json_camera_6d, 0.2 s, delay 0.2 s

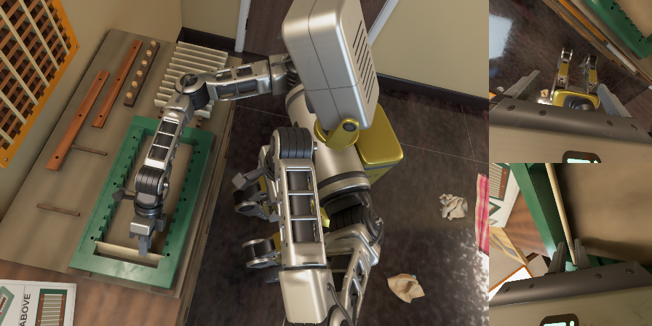R -262 221 852, -21 86 46, 9 -46 89, 18. L 53 65 725, -12 45 89, -20 -88 42, 110. Base. Camera 950, 12 -45 -89
{"right": {"position": [-0.262, 0.221, 0.852], "rotation": [-0.975, -0.223, -0.019, 0.087, -0.457, 0.885], "gripper": 0.018}, "left": {"position": [0.053, 0.065, 0.725], "rotation": [-0.971, 0.131, -0.198, -0.205, -0.884, 0.421], "gripper": 0.110}, "base": [0.000, 0.000, 0.000]}

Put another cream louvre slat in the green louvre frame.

{"right": {"position": [-0.242, 0.137, 0.865], "rotation": [-0.975, -0.223, -0.015, 0.110, -0.539, 0.835], "gripper": 0.018}, "left": {"position": [0.054, 0.065, 0.725], "rotation": [-0.971, 0.131, -0.198, -0.205, -0.884, 0.421], "gripper": 0.110}, "base": [0.000, 0.000, 0.000]}
